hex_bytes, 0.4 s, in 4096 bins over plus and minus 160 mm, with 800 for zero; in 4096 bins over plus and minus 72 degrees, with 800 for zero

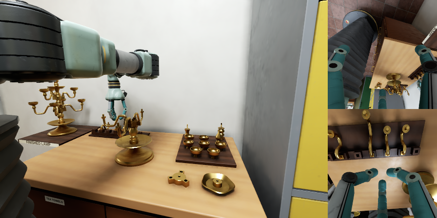R -248 180 783, 1 100 -6, 65 -6 -75, 22, tips 0 -19 146, 16 9 146, -16 9 147. L -634 46 475, 31 95 0, -46 15 87, 142, tips 0 82 147, 71 -41 147, -71 -41 147. Base. Camera 1198, 0 18 98, 100 2 0

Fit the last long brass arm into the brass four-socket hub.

83D7318B58037FE7DDD83800800800800800800800800800800800800800800800000800800800800800800800800800800800800
